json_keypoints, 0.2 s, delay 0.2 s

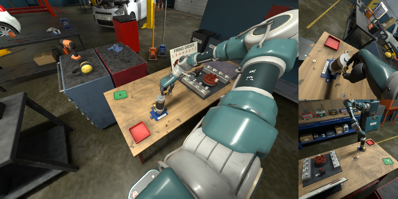R 408 -426 1062, 0 0 -100, 33 95 0, 14, tips 15 27 124, 15 67 125, 6 43 73, -10 40 65, -22 39 57. Base. Head -38 50. Camera 113 -55 1552, 50 -39 -77, -62 -79 0
{"arm": {"points": [408.4, -426.3, 1182.3, 402.8, -441.8, 1062.2, 413.8, -409.8, 1062.3], "thumb": [14.9, 26.5, 124.4], "index": [15.2, 67.2, 125.5], "middle": [5.9, 43.4, 73.1], "ring": [-9.8, 40.3, 65.4], "little": [-21.5, 39.2, 57.3]}, "base": [0.0, 0.0, 0.000], "head": [-0.664, 0.874]}

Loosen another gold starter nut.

{"arm": {"points": [408.7, -425.6, 1182.5, 392.9, -431.2, 1062.5, 425.1, -420.5, 1062.6], "thumb": [15.1, 26.0, 124.4], "index": [15.0, 66.4, 125.3], "middle": [5.7, 43.6, 73.5], "ring": [-9.9, 40.8, 65.3], "little": [-21.5, 39.2, 59.3]}, "head": [-0.661, 0.873]}
